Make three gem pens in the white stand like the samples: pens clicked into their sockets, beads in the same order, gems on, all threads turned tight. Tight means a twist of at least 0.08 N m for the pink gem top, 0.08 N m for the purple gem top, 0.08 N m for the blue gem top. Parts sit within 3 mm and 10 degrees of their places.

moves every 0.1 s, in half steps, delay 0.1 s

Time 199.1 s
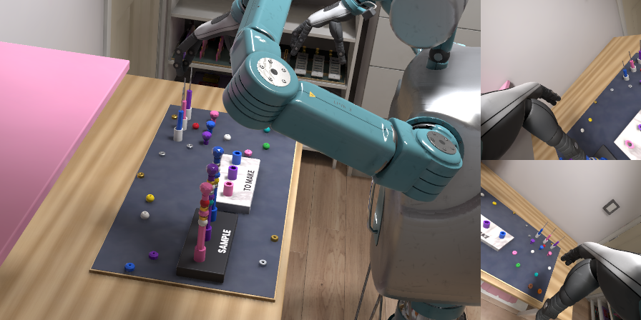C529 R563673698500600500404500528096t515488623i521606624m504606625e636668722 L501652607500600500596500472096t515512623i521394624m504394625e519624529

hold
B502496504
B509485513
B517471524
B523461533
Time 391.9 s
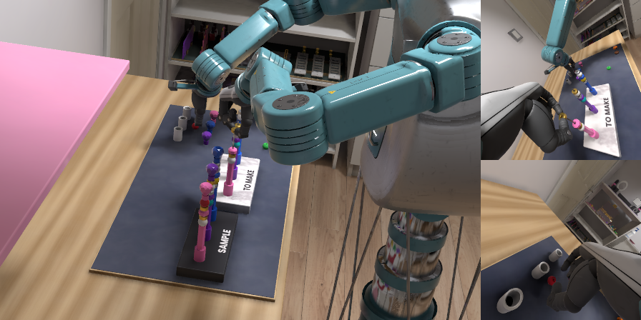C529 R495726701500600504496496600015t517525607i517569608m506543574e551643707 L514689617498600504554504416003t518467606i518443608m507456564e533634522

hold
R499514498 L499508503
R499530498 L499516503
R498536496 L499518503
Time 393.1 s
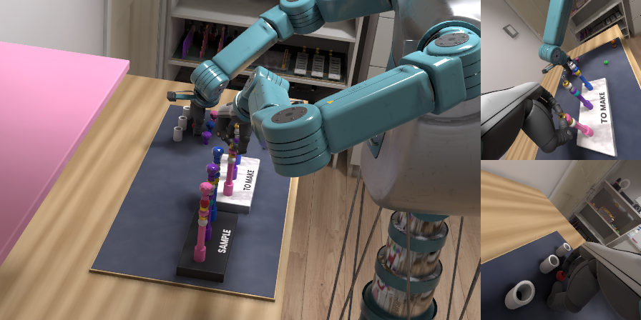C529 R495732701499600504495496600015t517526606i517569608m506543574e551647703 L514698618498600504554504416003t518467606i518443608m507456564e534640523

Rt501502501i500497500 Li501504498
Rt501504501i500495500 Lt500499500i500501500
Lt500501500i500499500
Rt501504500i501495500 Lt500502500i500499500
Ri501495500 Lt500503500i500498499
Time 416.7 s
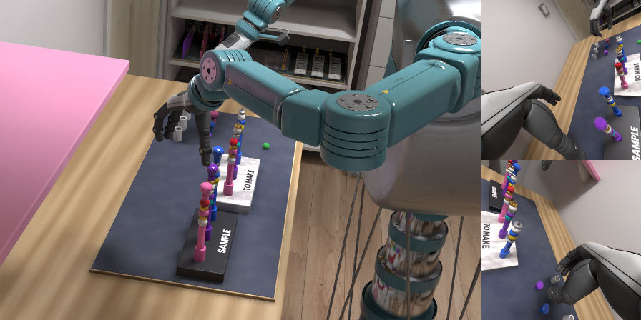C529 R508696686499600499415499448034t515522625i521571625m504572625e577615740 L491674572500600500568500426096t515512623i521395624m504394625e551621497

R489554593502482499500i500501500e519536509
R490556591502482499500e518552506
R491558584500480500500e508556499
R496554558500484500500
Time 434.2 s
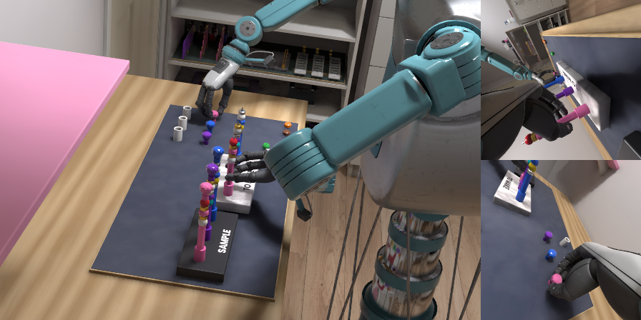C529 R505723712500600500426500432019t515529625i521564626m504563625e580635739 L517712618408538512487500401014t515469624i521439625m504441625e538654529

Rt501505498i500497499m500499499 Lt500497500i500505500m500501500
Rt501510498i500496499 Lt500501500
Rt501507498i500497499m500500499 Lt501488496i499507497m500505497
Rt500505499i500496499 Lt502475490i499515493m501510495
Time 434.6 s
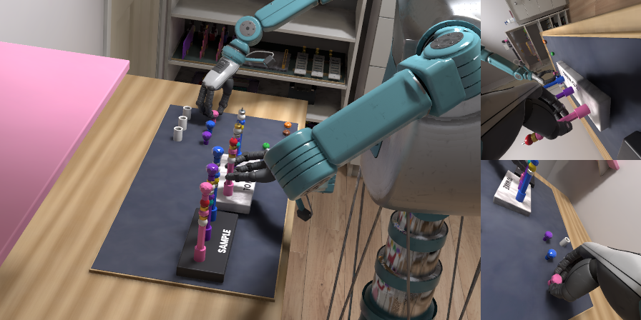C529 R505723712500600500426500432018t515530624i521563625m504562625e580635739 L517712618408538512487500401010t515467624i521443626m504442626e538654529

Rm500498499 Lt504466484i498522489m501514493
Lm501512494
Lm500512494
Rt501505499
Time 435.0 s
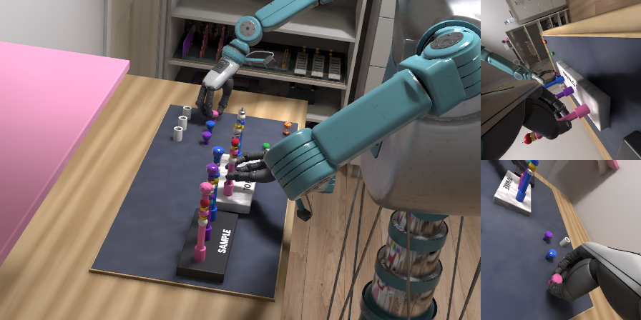C529 R505724712500600500426500432017t515530624i521563625m504562625e580635739 L517712618408538512487500401005t516464623i523444625m505444625e538654529

hold
Rt501506499
hold
R500498500500498500500
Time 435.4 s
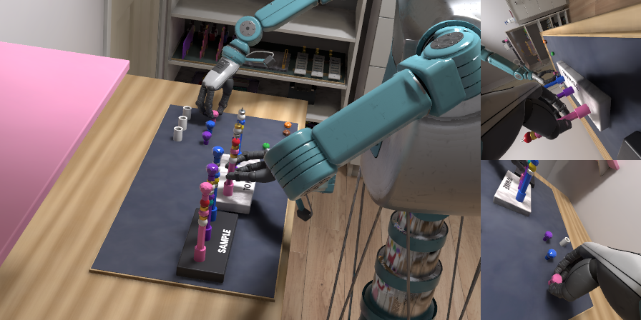C529 R505724712500600500426500432017t515530624i521563625m504562625e580635739 L517712618408538512487501401005t516464623i524444625m503444625e538654529

R500480496500494500500i500495499 L499498498
R502460488500490500500 L499496498
R504448468500478500500
R506448446500468500500
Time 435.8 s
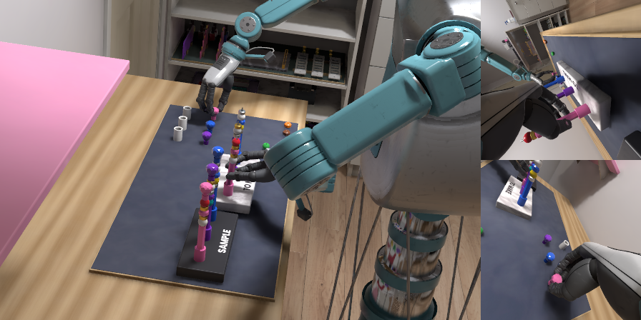C529 R505719711499600500429500430017t515530625i522562626m504562625e580633740 L517712618408538512487500401005t517464623i524444625m503445625e538654529

R506448430500462500500t501507498 L497504499i496522489
R508448425499462498500 L498510496
R510450425501462497500e474478489 L498514496
R508450425500462500500e468478485 L498518494
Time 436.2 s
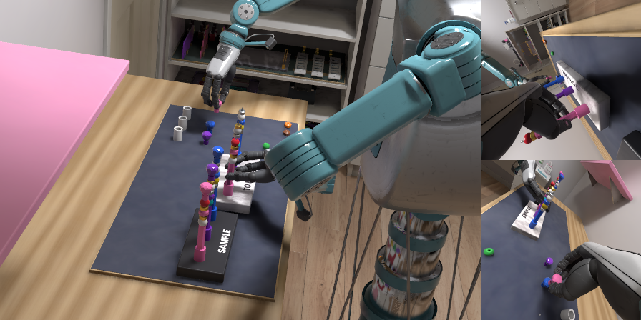C529 R507708698500600500449500414017t515530624i522562626m504562625e578629739 L517712618408537512487501401005t516464623i521444625m503444625e539654529

R506450426500462500500e467480483 L498520494
R508452425499462498500e466484480 L499522492
R508452425499460498500e461486475 L497522493
R506450424500460500500e460484471
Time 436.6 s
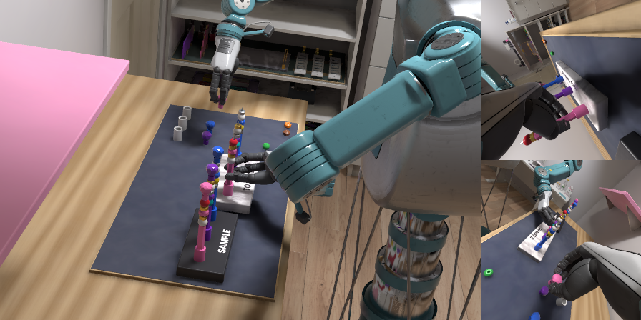C529 R509698682500600500475500403017t515530624i522562626m504562625e571625736 L516713618408536512487501401005t513464623i519444625m503444625e539655529

R506450424500462500500e458484467 L500514496
R506452426499462498500e457484464 L500506496
R506454426499462498500e457484459
R507458423500462500500e455486454
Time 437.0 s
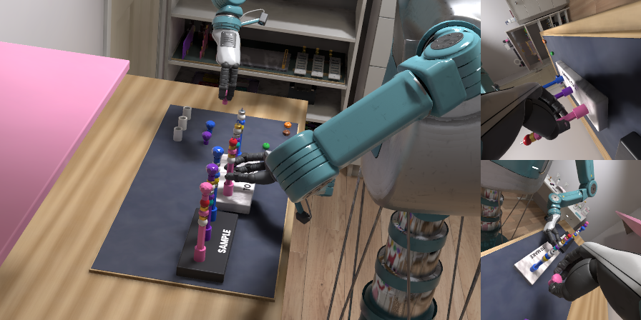C529 R511687666500600500503500400017t515530624i522562626m504562625e562622729 L516713618408537512487501401005t513464623i519444625m503444626e539655529

R508462421500462500500e455488447 L501508497
R508470419499462498500e454492441
R507476417499462498500e455494434
R509484416500462500500e458498429
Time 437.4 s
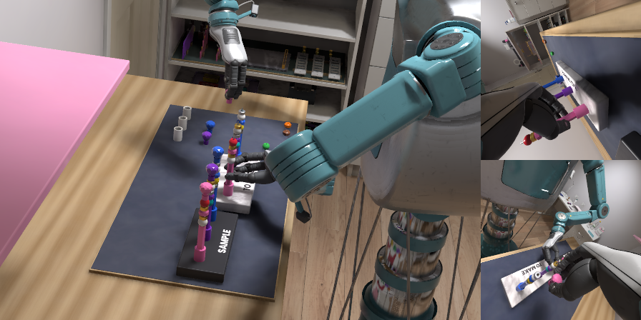C529 R512679649500600500531500405017t515530624i522562626m504562625e552619718 L516713618408537512487501401005t514464623i520444625m503444626e539655529

R510492414500462500500e458502420
R509498412500462500500e462506412
R507504413498462501500e466508408
R508508421498464501500
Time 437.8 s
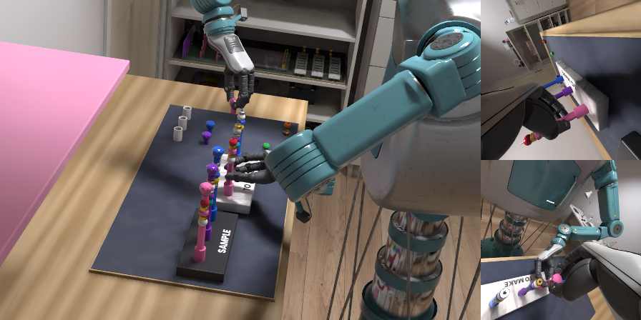C529 R514677631500600500556500417017t515530624i522562626m504562625e543619701 L516713618408537512487501401005t514464623i520444625m503444626e539655529

R507516443500472500500
R503518464501480502500
R500512485501490502500
R500504496500496500500
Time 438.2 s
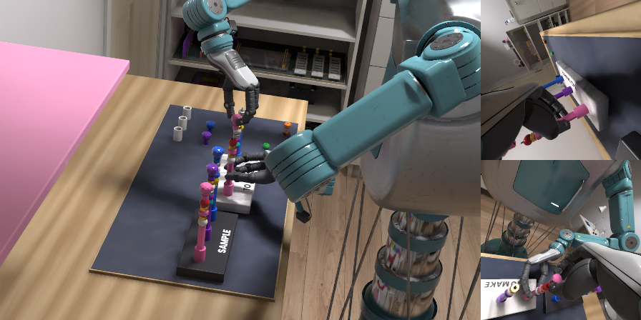C529 R516680618500600500573500431017t515530624i522562626m504562625e539622686 L516713618408537512487501401005t514464623i520444625m503444626e539655529

hold
Lt504469485
hold
R496504500
R494508500
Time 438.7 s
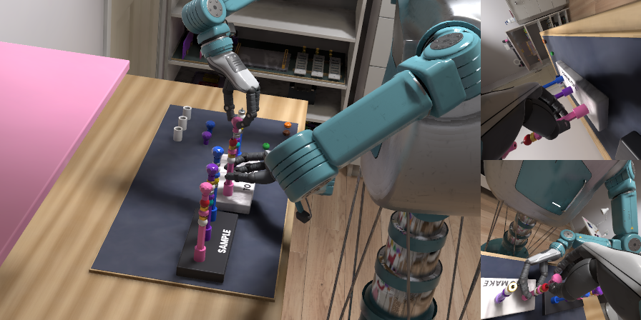C529 R516680618500600500574500433017t515530624i522562626m504562625e539622685 L516713618408537512487501401005t513464623i520444625m503444626e539655529

R494512500
R496512502
R498510501
R498510501
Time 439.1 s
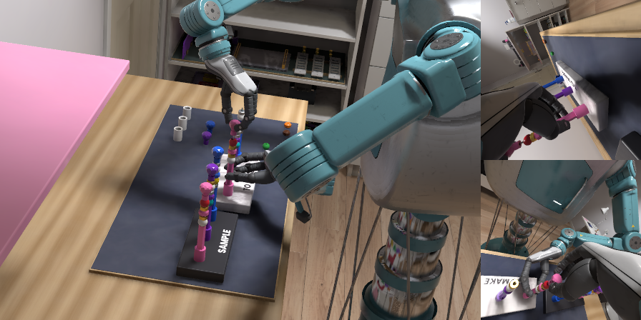C529 R515682618500600500574500433017t515530624i522562626m504562625e539624684 L516713618408537512487501401005t513464623i520444625m503444626e539655529

R500508500t502506499i499494498m500499500
hold
R498504501
Ri499496499
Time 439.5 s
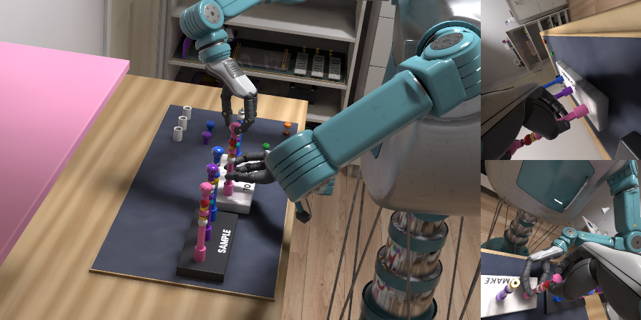C529 R515683618500600500574500433017t516530625i521562625m504562625e539624684 L516713618408537512487501401005t513464623i520444625m503444626e539655529

Rt501504499
R498500501500508500500t501505498i500495498m500498499
R498500501500544500500t501506498i500494498e506490545
R498500501501584502500t500507498i500493498m500497499
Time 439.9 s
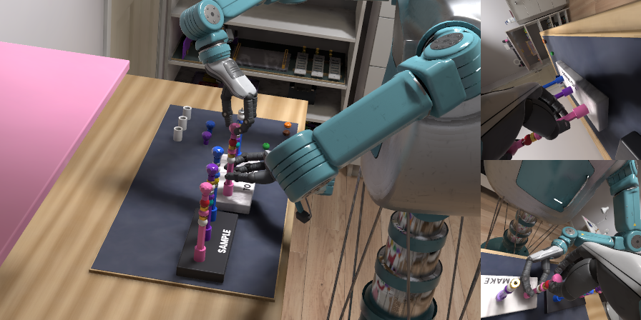C529 R515684618500600500573500431017t516531624i521563625m504563625e539624685 L516713618408537512487501401005t513464623i520444625m503444626e539655529

R498500501500606500500e523466592
R497500499498608501500e520440570
R497500499498588501500
R498500501498566501500e510426513
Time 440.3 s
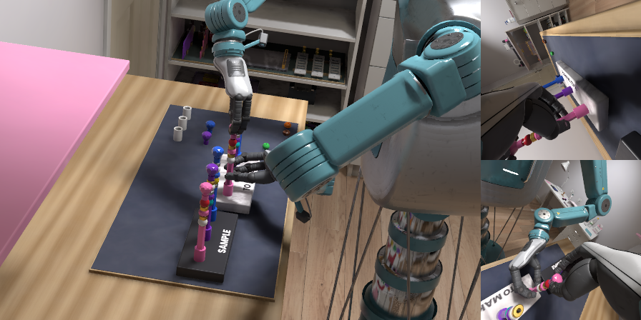C529 R515684618500600501514501401016t516531624i521562625m504563625e543617700 L516713618408537512487501401005t513464623i520444625m503444626e539655529

R498500501498556501500
R497500499500554500500
R498500501499550498500e506420463
R498500501499544498500e504464483
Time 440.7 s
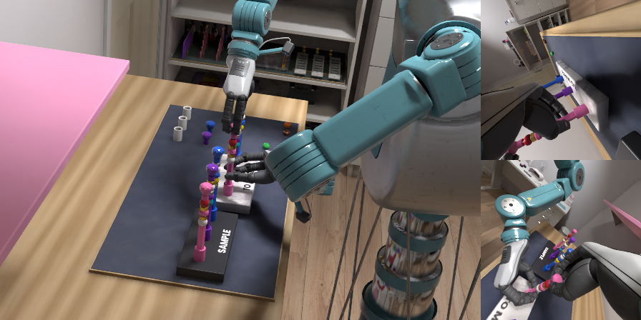C529 R515684618500600501470500405016t516531624i521562625m504562625e544600699 L516713618408537512487501401005t513464623i520444625m503444626e539655529

R498500501500542500500e500510511 L501508497497500499500
R498500501500542500500t500505499i499495498e498544527 Le501502502
R498500501500542500500t500504499i499496499m500498499
R496500502500556500500
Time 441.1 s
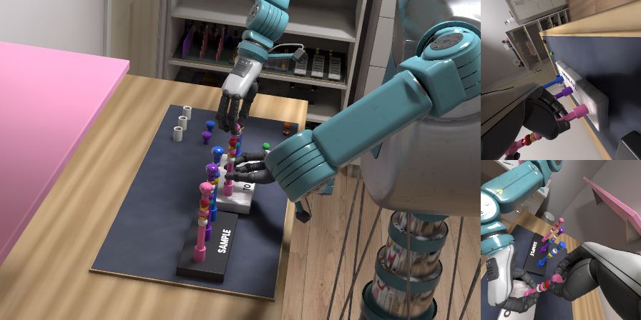C529 R515684617500600500442500418016t516531624i521562625m504562625e544600699 L516713618408537512487501401005t513464623i520444625m503444626e539655529

R496500502501582502500t500505499i500495499
R496500500501604502500t500506498i500494498
R496500500500610500500t500507498e478524431
R496500502500610500500
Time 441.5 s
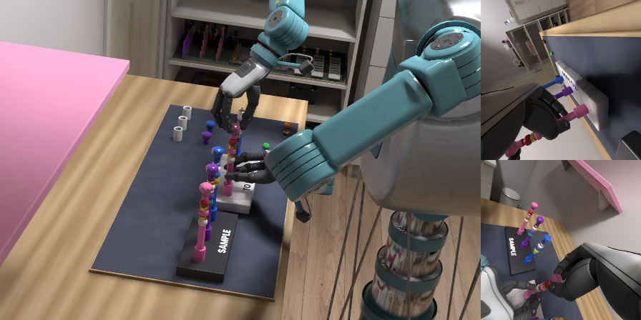C529 R515684617500600500408500461017t516530624i521562625m504562625e542609696 L516713618408537512487500401005t513464623i520444625m503444626e539655529

R496500502501610502500
R496500502501612502500e491530409
R496498502501610502500e497560419
R499498503503586501500e502574443
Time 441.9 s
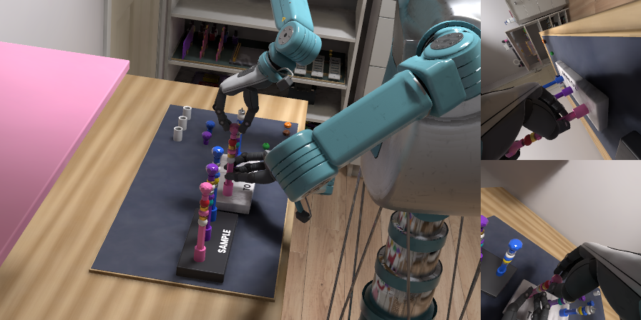C529 R514684617500600499408501539016t515530624i521561625m504562625e539614678 L516713618408537512487500401005t513464623i520444625m503444626e539655529

R500500504502544499500
hold
Rt501507499i499496499
Rt501508499
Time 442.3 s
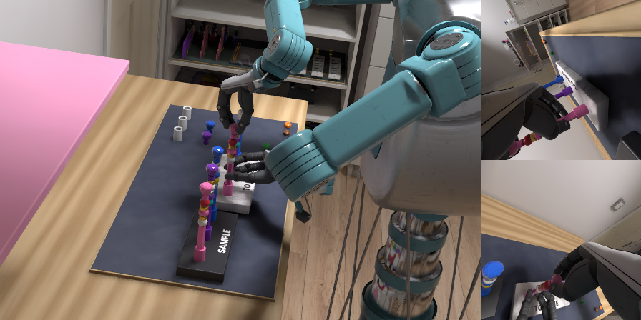C529 R514684617500600500430500571016t515530624i521561625m504562625e539624671 L516713618408537512487501401005t513464623i520444625m503444626e539655529

Rt501506499i500497499
R499500503500496500500t500502500i500499500m500499500
R501502502500488500500t500499500i501500500m500501500
R500502500500452500500i500501500m500502500e499498539
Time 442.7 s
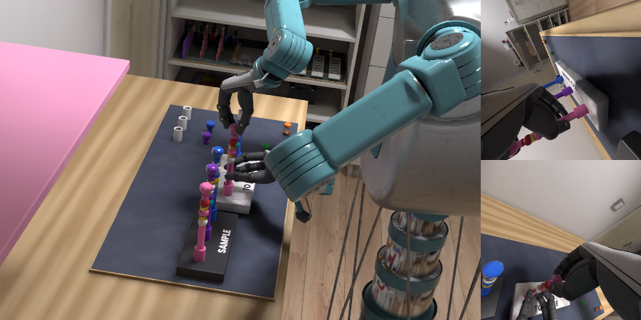C529 R514684617500600500429500571017t515530625i521561625m504562625e539624671 L516713618408537512487501401005t513464623i520444625m503444626e539655529

R500502500502412499500t500498499i500502500m500503500
R501502502500392500500t499498499i500503500m500503500
R502500499500388500500t499495499i500507500m500506500
R502500499500386500500
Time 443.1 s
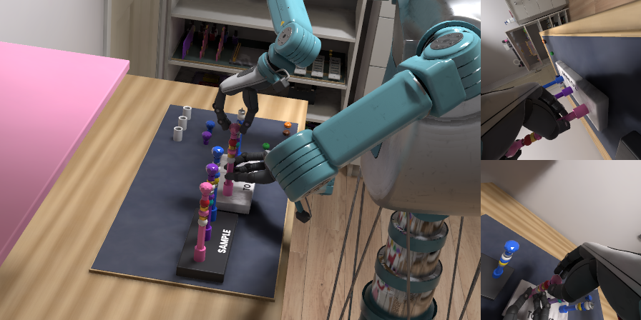C529 R514684617500600500404500526022t516527624i521563625m504565625e539622683 L516713618408537512487501401005t513464623i520444625m503444626e539655529

R502500499500386500500t500497500m500504500
R502500499500388500500i500502500e524476579
R502500499499392498500
R500500500497406499500
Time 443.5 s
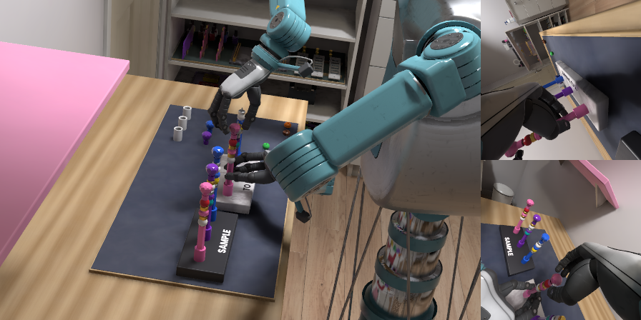C529 R515684617500600501414501449031t515523624i521569625m504570625e543618701 L516713618408537512487500401005t513464623i520444625m503444626e539655529

R500498500497422499500
R498498501497432499500
R497498499498436501500
R497500499500436500500e497542499
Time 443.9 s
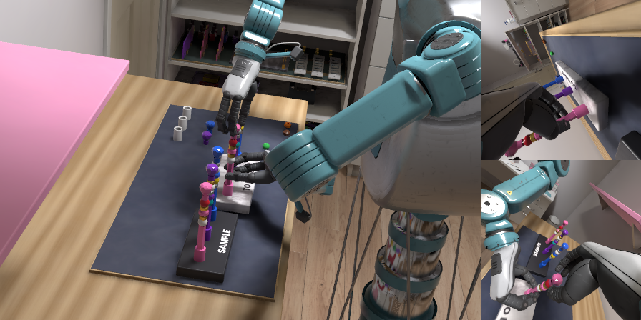C529 R515684618500600501458501409032t515523624i521570625m504570625e545612705 L516713618408537512487501401005t513464623i520444625m503444626e539655529

R500500500500434500500e498574494
R501500502500428500500e497584482
R501500502500412500500
R501502502500396500500
